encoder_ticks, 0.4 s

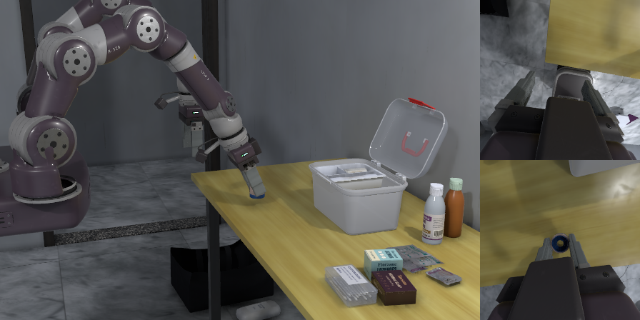R joints -19 22 37 81 -27 19 44, 544 -59 768, 40 -1 -91, -2 -100 0, 35. L joints 3 22 17 100 0 41 -3, 451 207 808, 0 0 -100, 0 -100 0, 94. Torso joints 539. Camera 62 -1403 1255, 30 91 -28, 95 -31 -1
1835,2302,2471,2970,1746,2261,2545,35,2077,2295,2239,3187,2048,2520,2019,94,539

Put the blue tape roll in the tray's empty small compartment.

1901,2353,2326,2896,1909,2395,2316,25,2077,2295,2239,3186,2048,2520,2019,94,539
